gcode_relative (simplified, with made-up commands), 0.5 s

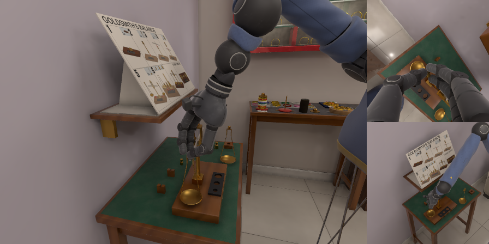R 689 119 207, 40 -7 -92, 58 -75 31, 0, tips 0 -13 176, 15 5 176, -15 12 179. Base. Camera 616 604 462, 17 -93 -33, -99 -16 -4

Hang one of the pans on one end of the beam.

G91 G1 X-0.6 Y0.0 Z-2.9 A0.0 B0.0 C0.0 S0.6
M100 (thumb) 0.0 -2.0 1.4
M100 (middle) 0.0 1.8 0.8
